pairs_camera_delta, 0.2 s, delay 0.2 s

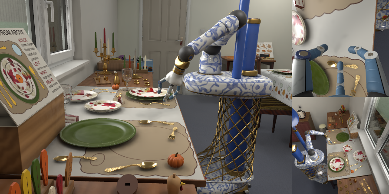R 104 -4 1363, -35 80 48, 70 57 -43, 57, tips 0 -44 147, 28 16 147, -28 16 147. Base. Camera 457, 2 -97 -25

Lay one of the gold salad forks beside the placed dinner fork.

position x=+11 y=+37 z=-99 rotation rx=-6.5 ry=-10.3 rz=-13.5 grip=-23 thumb thumb_x=+0 thumb_y=+18 thumb_z=+0 index index_x=-7 index_y=-5 index_z=+0 middle middle_x=+6 middle_y=-4 middle_z=+0 | base forward=+0 left=+0 turn_left=+0.0
